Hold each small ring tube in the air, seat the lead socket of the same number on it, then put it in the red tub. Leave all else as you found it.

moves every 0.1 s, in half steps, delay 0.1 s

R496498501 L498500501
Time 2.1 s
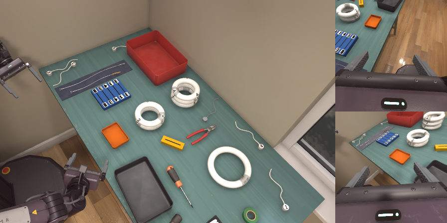C554 R441734362506544589598513486110e378654274 L363734443564560451437504422110e255697442

R496494506 L502496499
R496490512 L508492499501500497500e498498513
R494480525499500503500 L518484496502500495500e496498527
R491468541498500507500 L529476492502500493500e500502536
R491460554496500508500 L543468489503500490500e509506545
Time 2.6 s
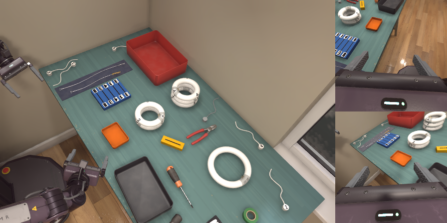C554 R441731366506545589598515486110e378654274 L367732442565559452437506422110e255697445

R490452569494498508500 L551462493505502490500e523516543
R496498514497500499500 L496504518497500499500 B500500500
R500518481 L498502511497500499500
hold
hold
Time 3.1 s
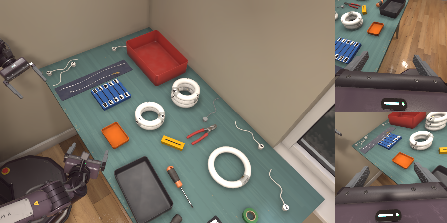C554 R441728370504546589598517486110e380654275 L370730440566558452438507422110e255698449

hold
L494500506
Le508508487
Le514512478
Le516512478
hold
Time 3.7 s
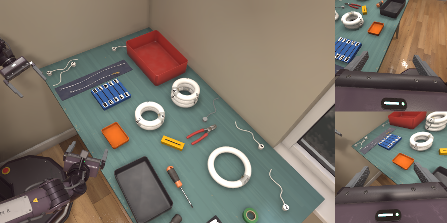C554 R440727372505546589598516486110e379653275 L370730441567557452438507422110e256699447

hold
hold
hold
hold
B502498503
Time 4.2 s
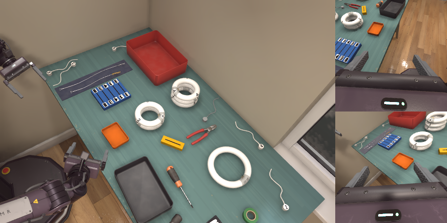C554 R441728370505546589598517486110e379654275 L370730440566558452438508422110e257700445

B505492511
B510484522
B515476532
B521470541
B525464550
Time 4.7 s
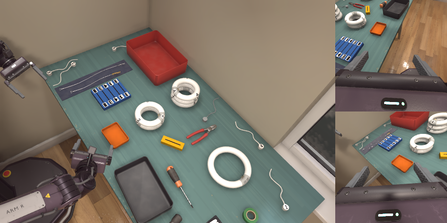C554 R447727375499546589598516492110e392654275 L372730440569557456443507418110e260700438

B529458558
B532453565
B535450570
B538448574
B539446577
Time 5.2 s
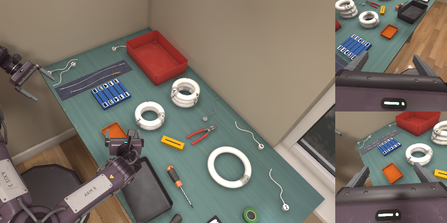C554 R474728394477546586597516517110e453654286 L386730439578557476465508407110e280700405

B540444579
B540444580
B540445578
B538447575
B536450570
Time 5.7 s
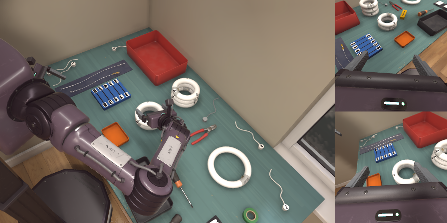C554 R497728423454546576589517543110e499654309 L400730442582558497492508401110e303700383

B533454565
B529458559
B525463552
B521469543
B516475534
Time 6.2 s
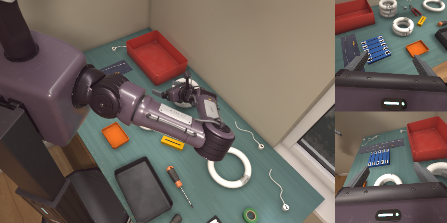C554 R510728454436546562575517564110e544653347 L411730448580558518517507402110e335699365

B511482524
B506490514
hold
hold
hold
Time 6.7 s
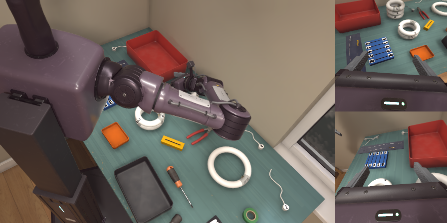C554 R512728463433546558571517569110e550653355 L414730450578558523523507403110e341699363

hold
hold
hold
hold
hold
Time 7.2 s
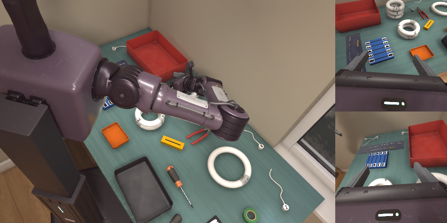C554 R512728462433546558571517569110e550654355 L414730450578558523523507403110e341700363

hold
hold
R499492503499500503500 L506494500497500499460e492504513
R499484509496502506500 L518488502490498497460e478508529
R500470517492504509500 L536478507484498495460e463512557
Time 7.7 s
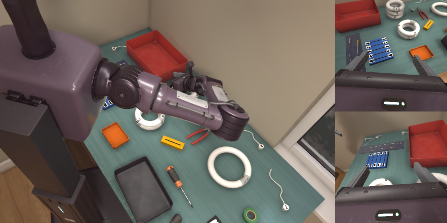C554 R512727462433546558571517569110e550654355 L414729450579557523523506403110e340700364

R498458524490504514500 L555468511477498493500e452516588
R498448530487504517500 L566460513471496491460e455520615
R500442536484506520500 L575456514469496490472e484528624
R500440536484506520500 L582458512470498491500e506526627
R500440536484506522500 L586466511475498496500e516516626
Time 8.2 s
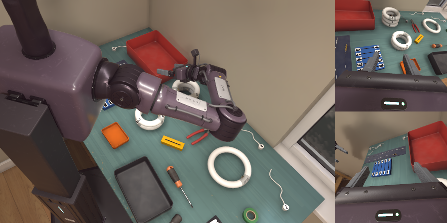C554 R512716470429542556570535562110e550658358 L430721453582556512526483405052e331705389

R498440537484506522500 L587484508488500502500e535516613
R498438537484508520500 L590498505499504511500e564522594
R500438536484508520500 L596510503510506516500e589522579
R500438536486506520500 L598518502517506519500e597518566
R500440536486506522500 L597524500518508521500e601512558
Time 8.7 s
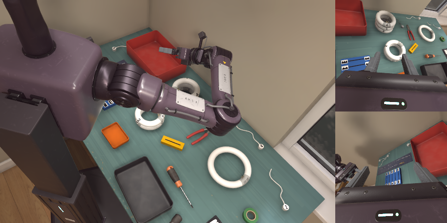C554 R513700481425535555564558551110e549665367 L456718455578562506526476406052e345710417

R499438534484506520500 L596522501518508521500e600502552
R497446533485506518500 L587518502517506519500e591494543
R497452528489506517500 L574516500516506516500e578490535
R496466518491504511500 L551512499510504511500
R497476510496502506500 L529506498506502506500
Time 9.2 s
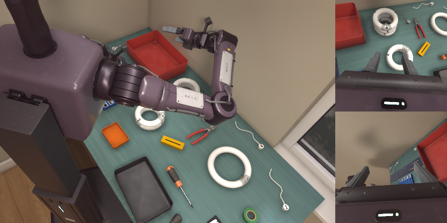C554 R514685491422528555554575538110e548668378 L481724456566574512522496403052e369710430

hold
L499498498
hold
hold
R497498499
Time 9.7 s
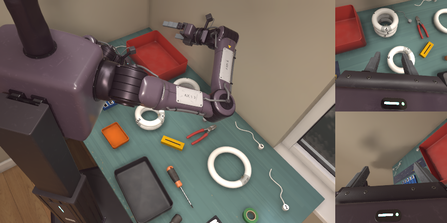C554 R514682492421527555552577536110e548668380 L485725456564576514522500402052e373710432

hold
hold
L497496497
hold
hold
hold
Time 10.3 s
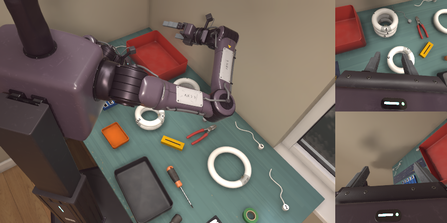C554 R514682493421527555552577536110e548668380 L485725456564576514522500402052e373710432

R497502497 L497502499
R497510497e500512506 L497510499e504510501
R497522497e500526506 L497524499e506524500
R497534497e500538506 L497534499e505536502
R497542499e499542504 L497544499e501540504
R497552499e498546505 L497552499e495542504
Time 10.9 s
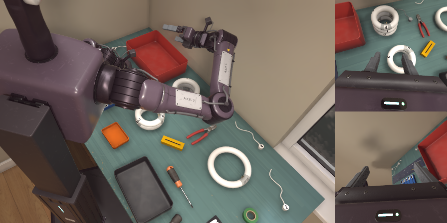C554 R514687492421528555552577536110e548673380 L485730456564576514522500402052e373715432

R497546497e498544505 L497548497e499542503
R494542496e499544504 L497542497e501542502
R495540498e499542504 L497540499e503540501
R497540497e500542506 L497540499e503540501
R497538497e500542506 L497540499e503540503
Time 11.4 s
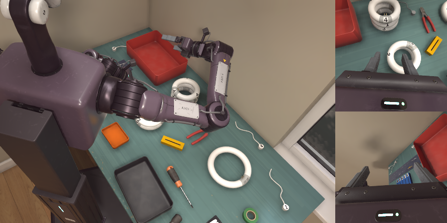C554 R514702493421527555552577536110e548688380 L485744456564576514522500402052e372729432

R497540497e500542506 L497540499e505540502
R497538499e500540506 L497538499e505540502
R497538499e500540506 L497538499e504540501
R497538497e499542504 L497538499e504540501
R497540497e499542504 L497540499e503540503
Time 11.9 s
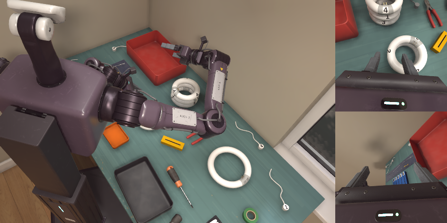C554 R514712493421527555552577536110e548697380 L485754456564576514522500402052e372738432

R497540497e499542504 L497540499e503540503
R497532497e499540504 L497534499e507540502
R497522497e500534506 L497522499e513536502
L497510499e511520501
hold
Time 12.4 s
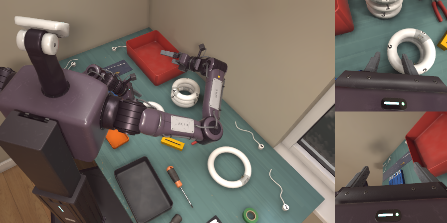C554 R514722492421527555552577536110e548708380 L485764456564576514522500402052e373749432

hold
hold
L497500499
R497500499
L506504498
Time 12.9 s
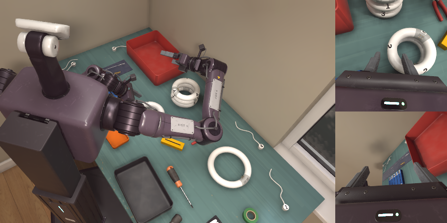C554 R514722492421527555552577536110e548708380 L485765456564576514522500402052e373750432

L515510499500502500500
L522518501
L524524502
L522524503502500499500
L520522504
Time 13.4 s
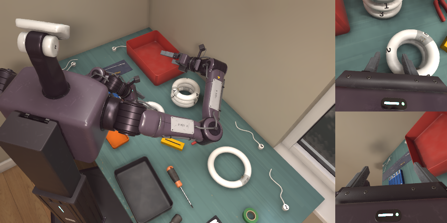C554 R514722493421527555552577536110e548708380 L490769456564576513521500402052e375748434

L513520502
L511514501
L504506501
hold
L497500499
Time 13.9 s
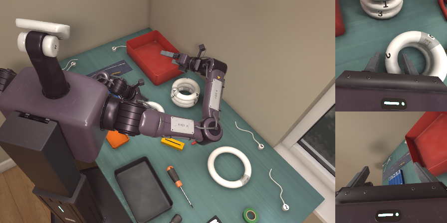C554 R514722493421527555552577536110e548708380 L494773457564576514521500402052e375748435

hold
R497498497500500500460 L497498499500500500460
R497498497500500500460 L497498499500500500460
R497498499500500500460 L497498499500500500460
hold
R495498498500500500471 L497498499500500500460
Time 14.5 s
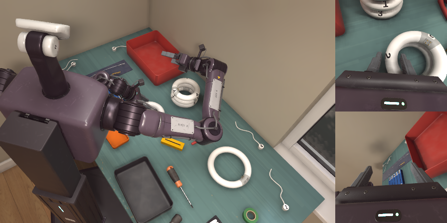C554 R514722493421527555552577536087e548708380 L494773457564576514521500402038e375748435

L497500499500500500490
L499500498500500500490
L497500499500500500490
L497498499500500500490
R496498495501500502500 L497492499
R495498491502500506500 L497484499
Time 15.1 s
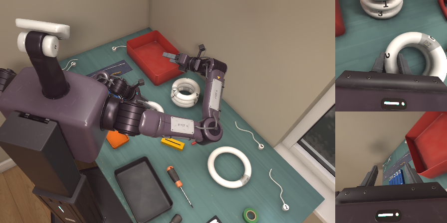C554 R514722492421527555552577536066e548708380 L494773457564576514521500402032e375748435

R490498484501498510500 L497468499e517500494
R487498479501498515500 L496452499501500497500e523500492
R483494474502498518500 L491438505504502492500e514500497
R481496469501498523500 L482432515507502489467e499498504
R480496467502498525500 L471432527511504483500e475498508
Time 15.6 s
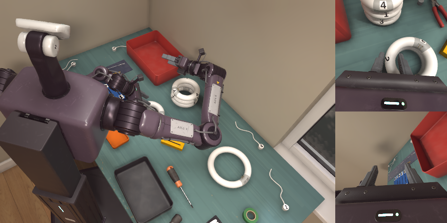C554 R512722488418518554543582538066e547711375 L493764458566574514520501402033e378748434

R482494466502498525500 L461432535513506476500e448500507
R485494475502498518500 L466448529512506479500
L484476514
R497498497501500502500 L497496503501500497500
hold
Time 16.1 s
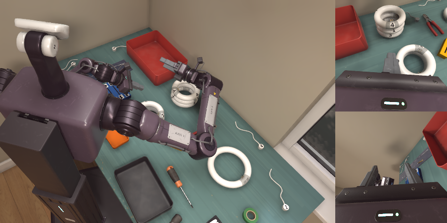C554 R508721482416502554527588540066e544717369 L486750465577562518517507402000e369748436

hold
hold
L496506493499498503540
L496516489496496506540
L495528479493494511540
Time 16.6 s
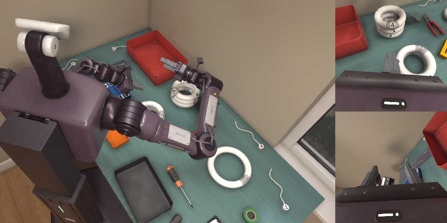C554 R508721482416502554527588539066e544717369 L486750464576562518518507402000e369748435

L492540471490490514540
L491546469491488516537
L490546470491490516500e514510480
L492534477491492511500e514508480
L495520485494494506500e511504490
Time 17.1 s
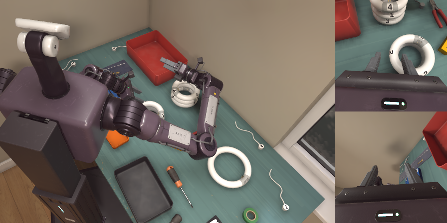C554 R508721482416502554527588539066e544717369 L484761458566573518525501403052e371750432

L497510491e506500498
L497502497501500502500e504500501
hold
L497498499
L499500498
